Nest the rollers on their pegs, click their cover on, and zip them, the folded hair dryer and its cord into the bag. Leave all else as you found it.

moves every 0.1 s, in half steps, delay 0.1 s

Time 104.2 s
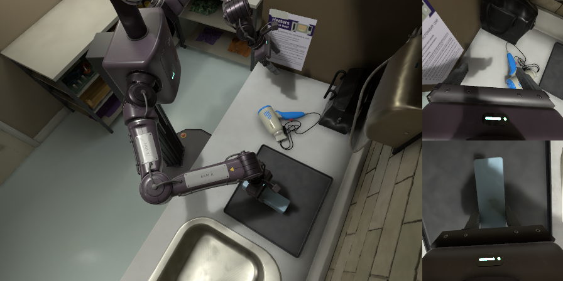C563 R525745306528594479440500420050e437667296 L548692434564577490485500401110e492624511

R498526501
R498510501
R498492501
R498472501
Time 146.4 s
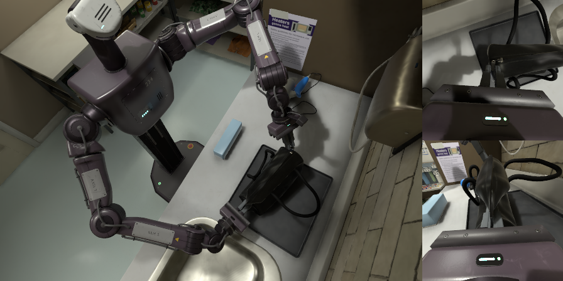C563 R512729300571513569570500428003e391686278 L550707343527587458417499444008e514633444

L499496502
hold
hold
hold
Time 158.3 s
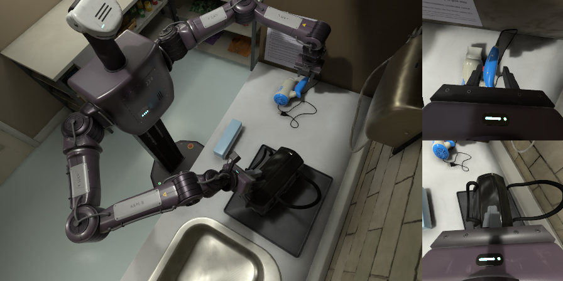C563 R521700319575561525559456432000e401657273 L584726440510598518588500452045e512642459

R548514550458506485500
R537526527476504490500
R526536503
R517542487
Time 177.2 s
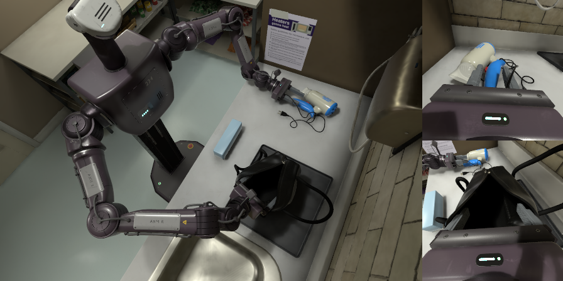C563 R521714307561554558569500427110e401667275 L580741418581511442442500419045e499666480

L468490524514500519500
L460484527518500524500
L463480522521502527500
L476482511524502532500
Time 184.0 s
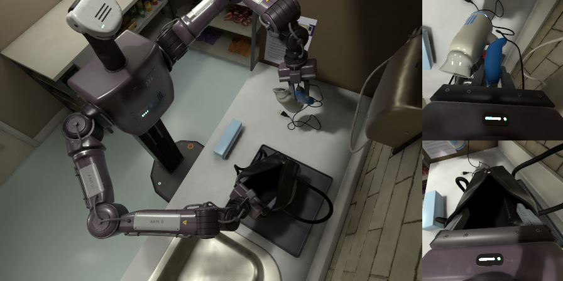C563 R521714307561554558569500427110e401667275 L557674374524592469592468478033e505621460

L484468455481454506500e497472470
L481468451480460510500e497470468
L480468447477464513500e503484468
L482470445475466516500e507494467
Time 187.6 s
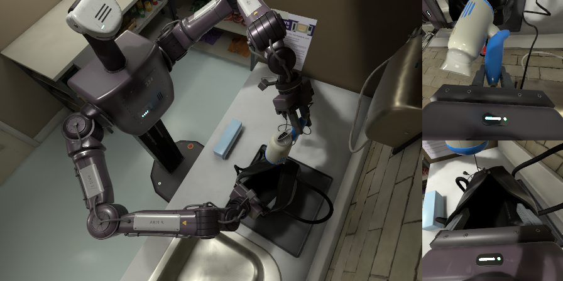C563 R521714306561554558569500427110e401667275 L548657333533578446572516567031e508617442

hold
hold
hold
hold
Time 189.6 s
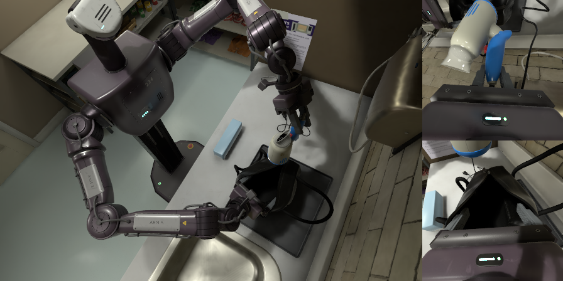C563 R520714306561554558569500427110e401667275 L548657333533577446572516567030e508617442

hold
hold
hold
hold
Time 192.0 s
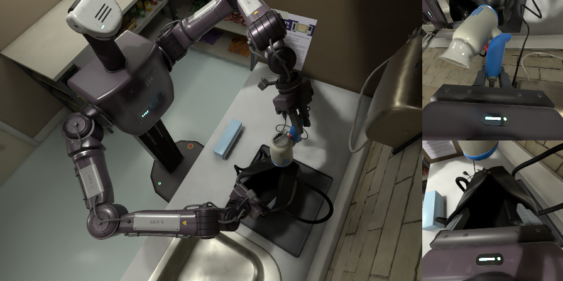C563 R521714306561554558569500427110e401667275 L548657333533578446572516567026e508617442

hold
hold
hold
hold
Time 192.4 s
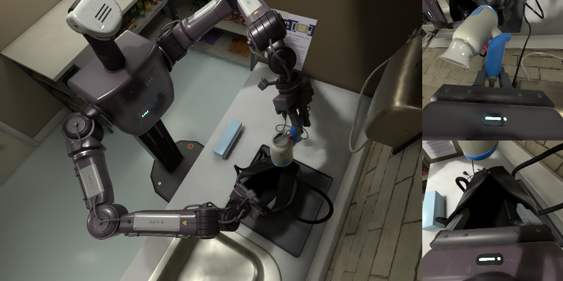C563 R521714306561554558569500427110e401667275 L548657333533578446572516567026e508617442

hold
L479496479499496504500e498488471
L462494455498492507500e496482451
L452492443497490509500e495484441
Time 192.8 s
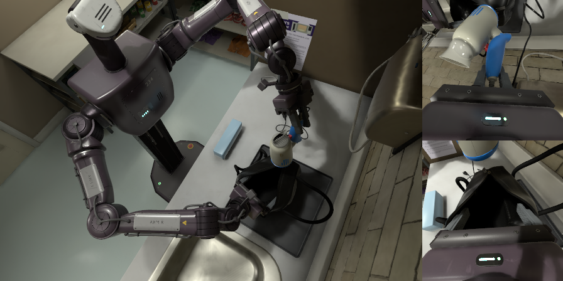C563 R521713307561554558569500427110e401667275 L546657330532578447570518569026e507615437

L452496443497490511500
L455510449497490509500
L465528460497492509500
L479546477498496507500
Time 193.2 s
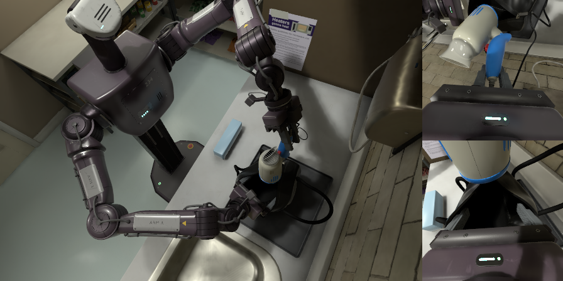C563 R520714306561554558569500427110e401667275 L537659318531579448563524574026e507614427

L491558492
L495566497499502502500e512526492
L495564497
L498564501501504502500
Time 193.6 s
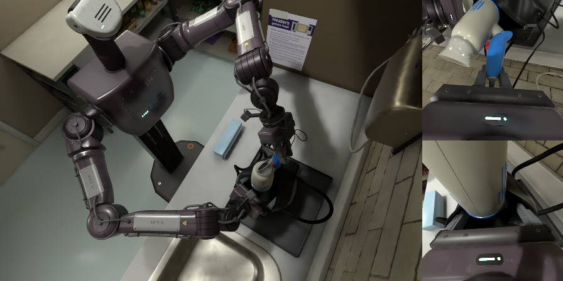C563 R521714306561554558569500427110e401667275 L535670315529580448562526574025e509618426

L498564501502506501500
L499566498502506501500
L499564498502506499500
L499560498505510496500e506522479
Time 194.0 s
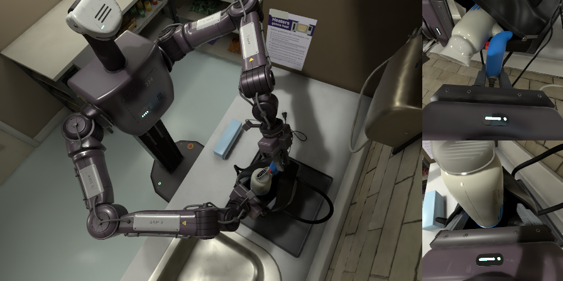C563 R521714306561554558569500427110e401667275 L535685314527581448564525572024e512625425

L501558498511514495500e500510471
L502552493514516492500
L502546493516518489500
L502530493519520486500
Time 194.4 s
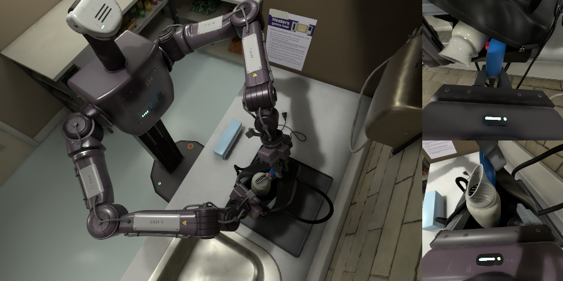C563 R520714306561554558569500427110e401667275 L536700312526584453573514566024e512628418

L501516496524520482500
L498506494525518480500
L496502495525518480500
L495502497525516480500
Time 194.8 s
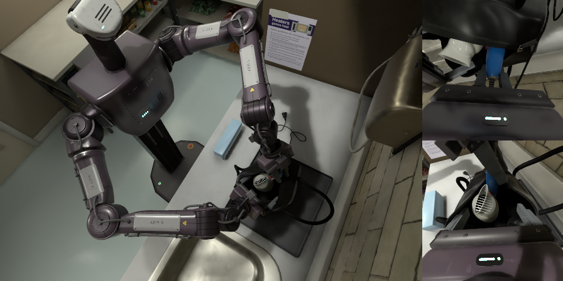C563 R521714306561554558569500427110e401667275 L537704311531588463582495557024e509626410

L494504500527514477500
L494506500527514477500e461490432
L494508500527512477500
L494510502527512477500
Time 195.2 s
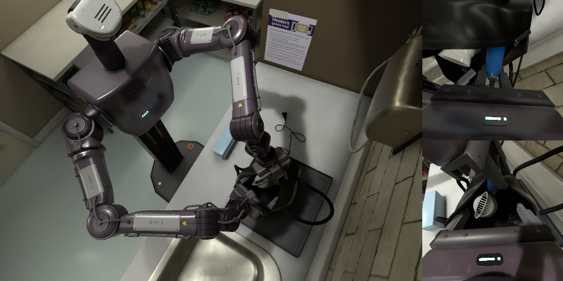C563 R520714306561554558569500427110e401667275 L536706310542588476585471543024e502623398

L493514504529510477500
L496516507529508477500
L498514507525508478500
L498506507515506487500
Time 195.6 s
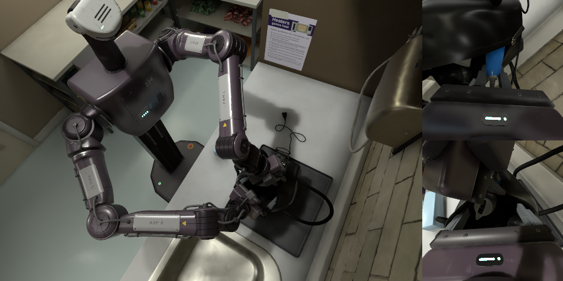C563 R520714306561554558569500427110e401667275 L535709310555583491581449528023e494624385

hold
L500498506502500499500
hold
hold
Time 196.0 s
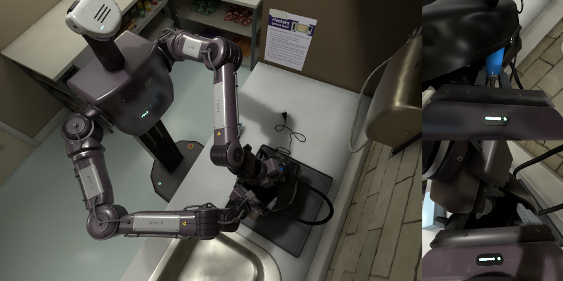C563 R520714306561554558569500427110e401667275 L535711310560580494579442522023e491625382

hold
hold
L498498507
hold
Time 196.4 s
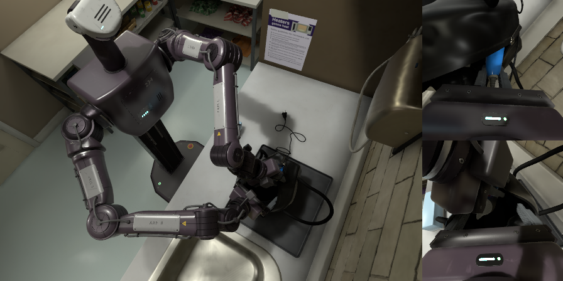C563 R520714306561554558569500427110e401667275 L535711310560580495579442522023e491625382

L500496506
hold
hold
hold
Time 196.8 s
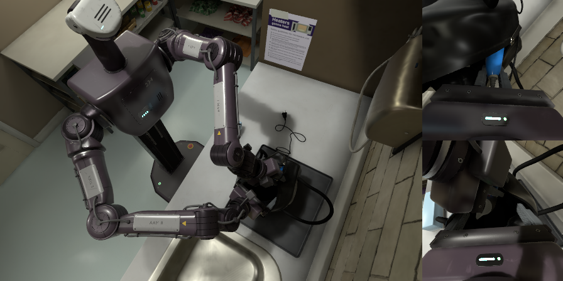C563 R520714306561554558569500427110e401667275 L535711310560580495579442522023e491625382

L499498504500500500521
hold
hold
hold
hold
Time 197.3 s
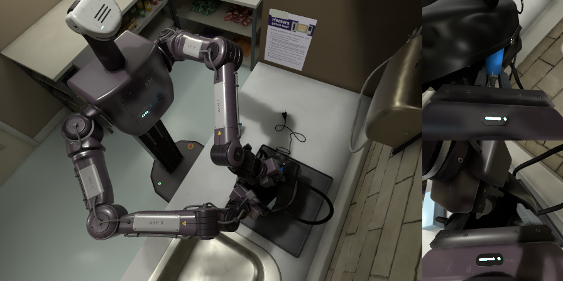C563 R520714306561554558569500427110e401667275 L535711310560580494579443522029e491625382

hold
L498490509
L497474520
L497460526e501474516
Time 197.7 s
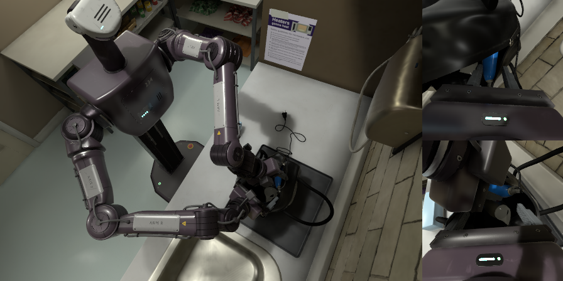C563 R520714306561554558569500427110e401667275 L535710311560580495579442522044e491625383

L498456528
L498454528495496504500
L497452532483490513500
L501450537473486523500
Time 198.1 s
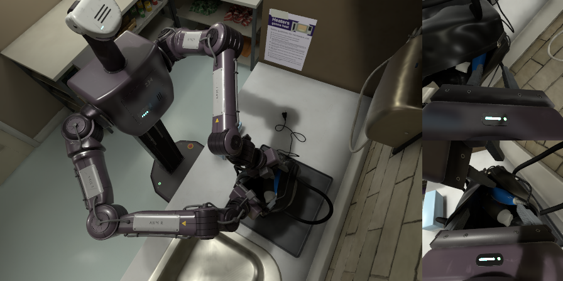C563 R520714306561554558569500427110e401667275 L535701316559580494579444524044e493618389

L502444543466484527500
L501442546465484529500
L500442542467484529500e533494597
L498458530475488520500e519498570
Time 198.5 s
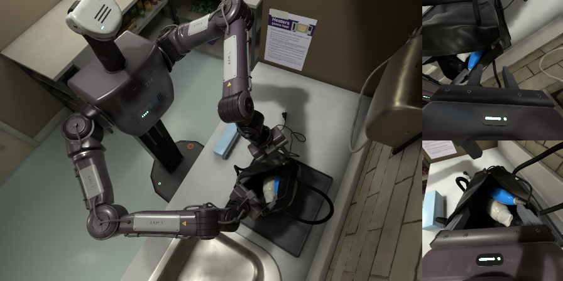C563 R521714306561554558569500427110e401667275 L535689324545587480584467544044e502613411

L498480513488494510500
hold
hold
hold
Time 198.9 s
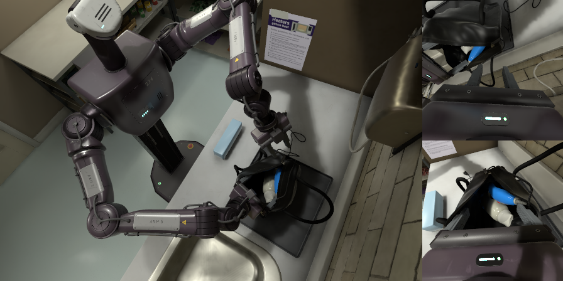C563 R520714306561554558569500427110e401667275 L535684328538588472583481552044e505612421

hold
hold
hold
hold
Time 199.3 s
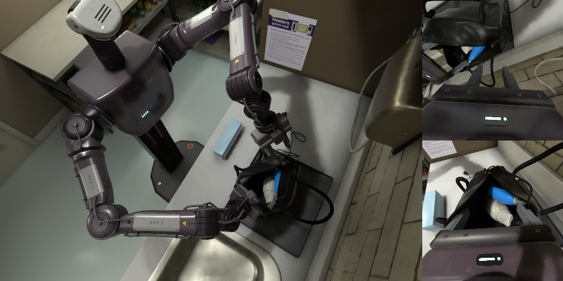C563 R520714306561554558569500427110e401667275 L535684328538588472583480552044e505612420

hold
R494504500 L503500510508524491496
R487508500 L506502519514548483500
R483510499 L508500527517560478500
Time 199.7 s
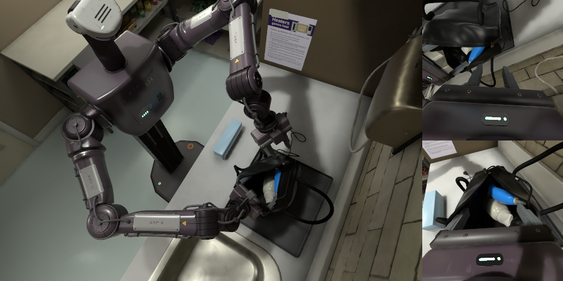C563 R520714306561554558569500427110e401667275 L536684328538588472586477545044e505612421

R485508498 L509502529518564478500e500494535
R486506494 L508502527520566477500
R485502490 L507504525520568477500
R484502488 L509504524520568477500
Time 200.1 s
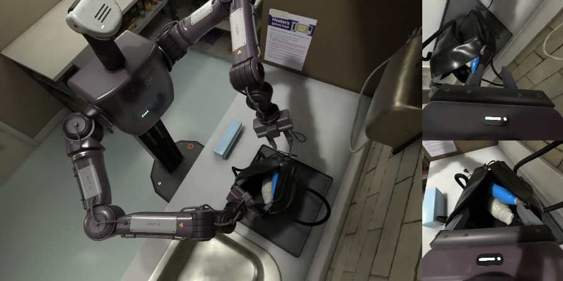C563 R517716305561554558569500427110e398668274 L538685334537586466591459497040e505611430

R485500490 L510504526520566477500e498496528
L507504525520566475500e504508528
L507504525520568475500e509518529
R498498501 L510508526520568477500e512526526
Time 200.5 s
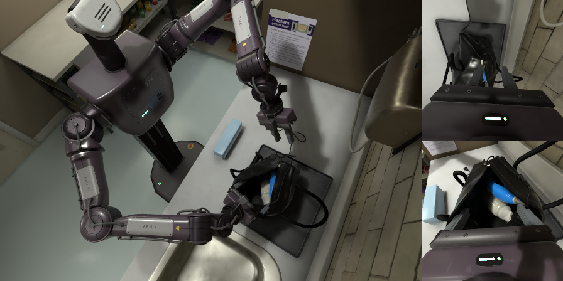C563 R515717303561554558569500427110e396668273 L540686339533586460564449442040e506613441

L512508526520566475500e511524524
L513510521515564473500e513532530
L514510519509566468500e511536538
L514510519504566465500e509542545
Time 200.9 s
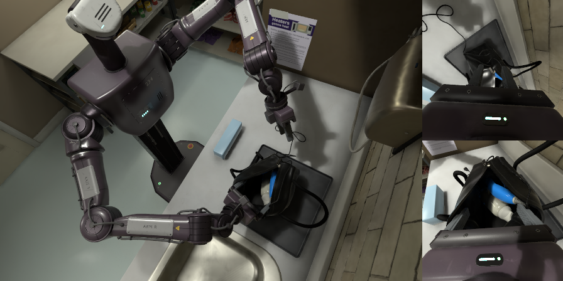C563 R515717303561554558569500427110e396668273 L543689344529585456516450415040e508619449

L513512517502564464500e505542546
R496498501 L513514517500564465500e505548544
L515514514500566465500e503544539
L517516514502566464500e500534529
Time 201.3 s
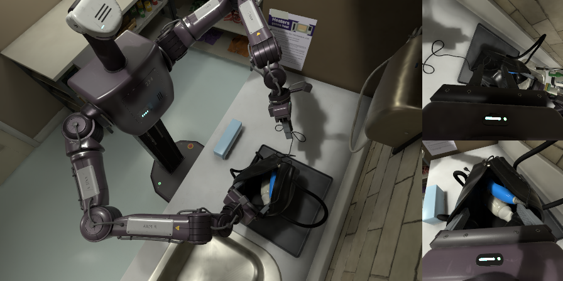C563 R515716303561554558569500427110e396668273 L547692348525578443461454420040e508629460

L515518514502564464500e501534523
L513518515500564465500e501532518
L513518517500566465500e503528510
L513518517502566464500e505522503
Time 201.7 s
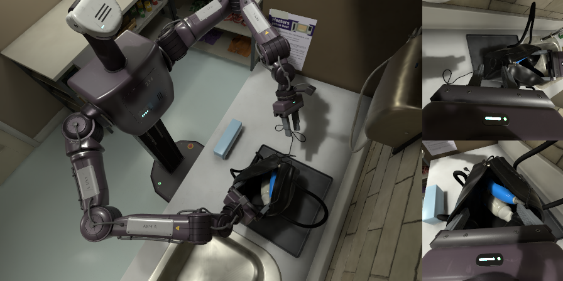C563 R515717303561554558569500427110e396668273 L551696351515573434418471450040e508636466

L513518517502564464500
L513516515501560468500
L510514512500552473500e511506480
L502508508501530483500
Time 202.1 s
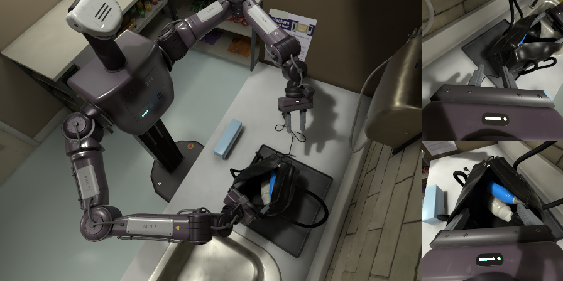C563 R515717303561554558569500427110e396668273 L554700354502572430401492489040e508637465

L497502503500510494500
hold
hold
hold
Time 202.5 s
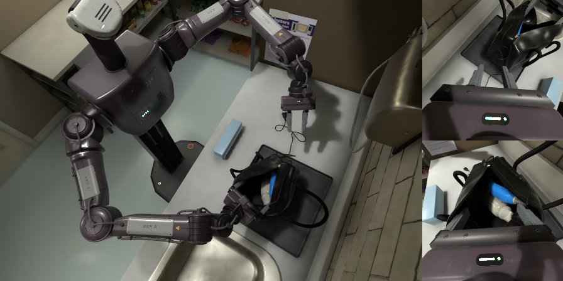C563 R515717303561554558569500427110e396668273 L555701355498572430400500503040e509638464

hold
R496498499 L498498499
L497498497
hold
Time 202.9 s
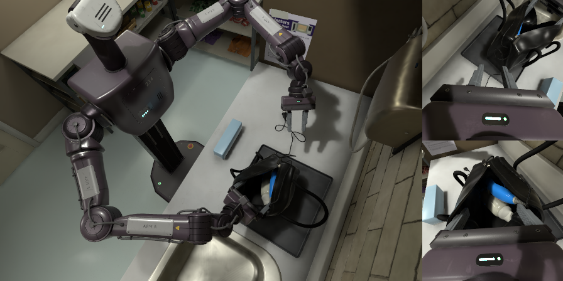C563 R515717303561554558569500427110e396668273 L555701355498572430400500503040e509638464

R496498499
hold
hold
R496496499496500501490
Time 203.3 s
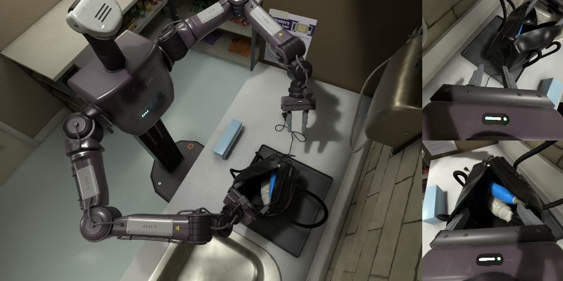C563 R515717303561554558569500427110e396668273 L555701355498572430400500503040e509638464

R496494501495500504490
R496492501493500506490
R496494501493500506500
R496494501493500504500
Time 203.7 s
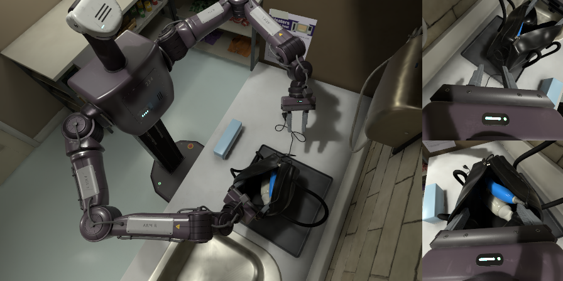C563 R515716303559559555569500427110e397666273 L555701355498572430400500503040e509638464

R496496499493500506500
R498496499495500506500
R498496499495500506490
R498496499493500506490
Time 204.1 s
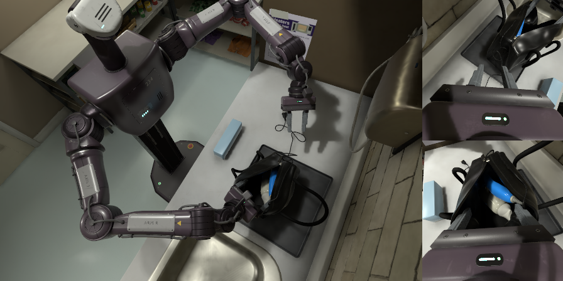C563 R515715303556563553568500427093e400663273 L555701355498572430400500503040e509638464

R496496499493500506490
R496496499497500503490
R496498501500500500490
R496498501500500500490
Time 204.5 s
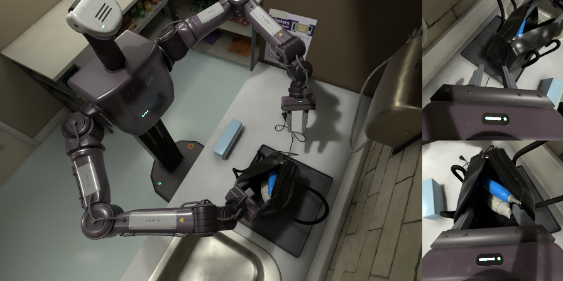C563 R515715303554567550568500427086e401662274 L555701355498572430400500503040e509638464

R496498499500500500490
R496498499499498498490
R496498501499498498490
R496500501500500500490
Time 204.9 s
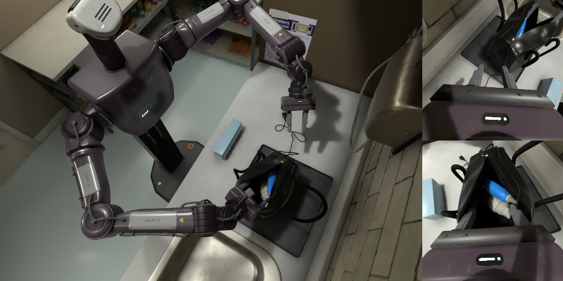C563 R515715302554567551569499427070e401661274 L555701355498572430400500503040e509638464

R496498501500500500490
R496498499500500500490
R496498499500500500490
R496498499500500500494
